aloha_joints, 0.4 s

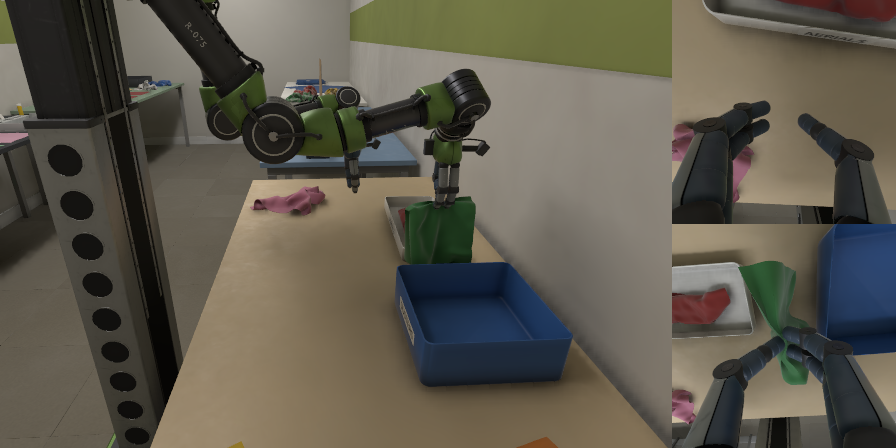R joints -6 27 77 40 -97 103, 631 -98 200, 0 1 -100, 0 -100 -1, 0, tips 0 -8 145, 12 7 147, -12 9 147. L joints 15 0 100 41 -104 82, 475 248 121, 9 0 -100, 0 -100 0, 30, tips 0 24 146, 12 -23 147, -12 -23 147. Torso joints 733. Base. Camera 363 -946 524, 5 91 -40, 100 -5 0
[0.270, 0.005, 1.748, 0.718, -1.812, 1.422, 0.24, 0.000, 0.024, 0.146, 0.012, -0.023, 0.147, -0.012, -0.023, 0.147, -0.103, 0.476, 1.344, 0.701, -1.687, 1.804, 0.00, 0.000, -0.008, 0.145, 0.012, 0.007, 0.147, -0.012, 0.009, 0.147, 0.733, 0.000, 0.000, 0.000]

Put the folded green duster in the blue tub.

[0.275, 0.002, 1.750, 0.720, -1.814, 1.418, 0.24, 0.000, 0.024, 0.145, 0.012, -0.023, 0.147, -0.012, -0.023, 0.147, -0.107, 0.472, 1.352, 0.698, -1.688, 1.809, 0.00, 0.000, 0.021, 0.128, 0.012, -0.016, 0.134, -0.012, -0.014, 0.135, 0.733, 0.011, -0.017, 0.000]
